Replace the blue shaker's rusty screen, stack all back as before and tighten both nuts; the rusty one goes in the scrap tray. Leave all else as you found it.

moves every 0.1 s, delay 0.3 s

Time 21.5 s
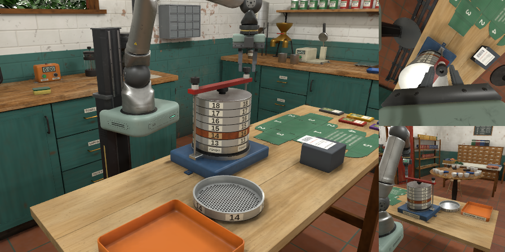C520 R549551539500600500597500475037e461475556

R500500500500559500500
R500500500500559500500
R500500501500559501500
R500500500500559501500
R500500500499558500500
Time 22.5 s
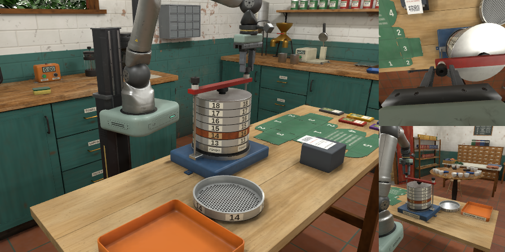C520 R548551539500600500420500440037e465473566

R500500500500559500500
R500500500500559500500
R501500501500558500500
R500500500499558500500
R500499499499555500500
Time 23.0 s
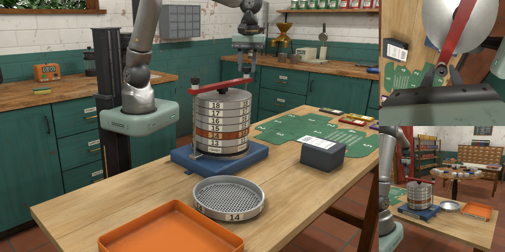C520 R548551539500600500411500546037e466473569

R500499500500537500500
R500500500500518500463
hold
R500500500500501500500
hold
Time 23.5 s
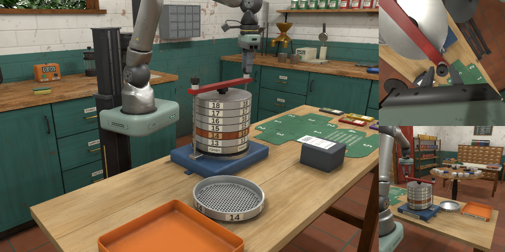C520 R549551539500600500489500599037e467473571

R500500500500496500500
R500500500500476500500
R500500500500456500500
R500500500500447500500
R500500500500445500500e497501493
